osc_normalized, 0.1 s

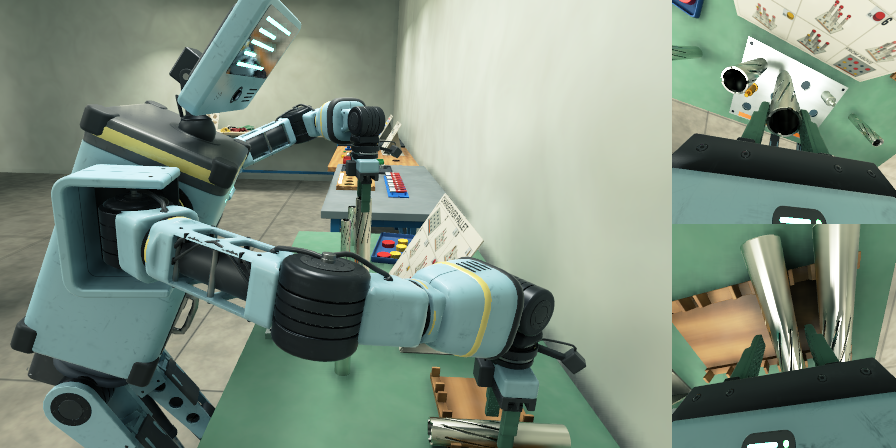R 597 -372 54, 0 1 -100, -17 -99 -1, 57. L 469 160 268, 0 1 -100, 3 -100 -1, 40. Base. Camera 277 -885 542, 11 95 -29, 99 -11 2

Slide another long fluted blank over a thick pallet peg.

[0.002, 0.001, -0.042, 0.000, -0.005, 0.000, -0.03, -0.001, 0.001, -0.067, 0.000, 0.000, 0.000, 0.45, 0.000, 0.000, 0.000]
